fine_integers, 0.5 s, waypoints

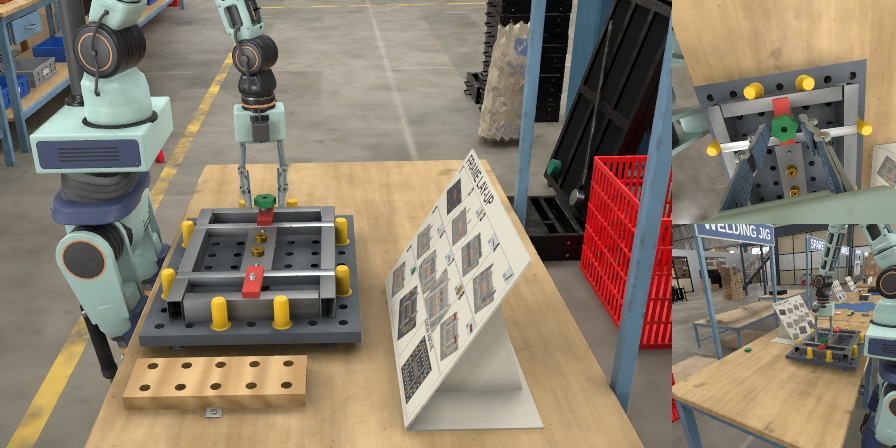R 325 -103 946, 0 0 -100, 99 11 0, 52. Base. Camera 465 -1492 1523, 0 91 -42, 100 -1 -2
32461,-10340,94556,20919,23409,20,5218,0,0,0

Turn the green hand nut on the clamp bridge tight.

32470,-10333,94582,8973,30082,0,3419,-10,4,1
